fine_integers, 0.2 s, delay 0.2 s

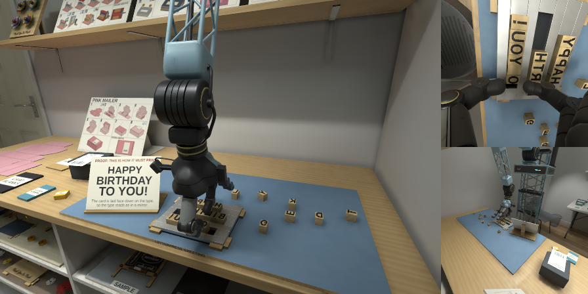R 438 -17 50, 16 -1 -99, 98 -10 16, 26, tips 0 -26 157, 30 124 157, 0 23 160, -30 122 160. Camera 16 -167 374, 92 22 -31, 23 -97 -3
43814,-1670,5038,22433,20194,1689,2626,0,-2615,15731,3034,12415,15742,0,2341,16028,-3034,12156,15983

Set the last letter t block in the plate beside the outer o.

43179,-3180,5867,17468,25148,1743,2590,0,-2632,15733,3034,12448,15731,0,2330,16015,-3034,12520,15622
